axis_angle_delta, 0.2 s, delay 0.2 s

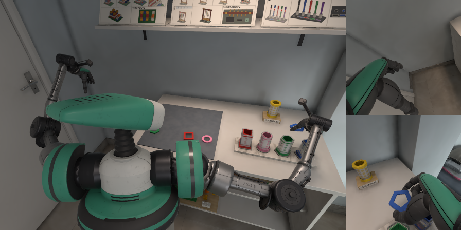R 398 -760 148, 52 21 -83, 39 -92 1, 34, tips 15 13 124, 15 79 125, 6 45 62, -10 43 56, -22 41 51. L 669 327 287, 0 0 -100, -100 0 0, 96, tips 15 12 123, 21 -106 124, 4 -106 125, -13 -107 122, -28 -104 102. Base. Camera -325 -173 784, 81 2 -59, -1 -100 -5

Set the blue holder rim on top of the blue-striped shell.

right position: -5.6 -2.7 -0.7; rotation: 0.23 -0.71 -0.66 7.4; gripper: 1.9; thumb: 0.1 1.2 -0.1; index: 0.1 -1.2 -0.1; middle: 0.0 0.0 0.0; ring: 0.0 0.0 0.0; little: 0.1 -0.1 0.1
left position: 0.0 0.0 0.0
base: 0.0 0.0 0.0
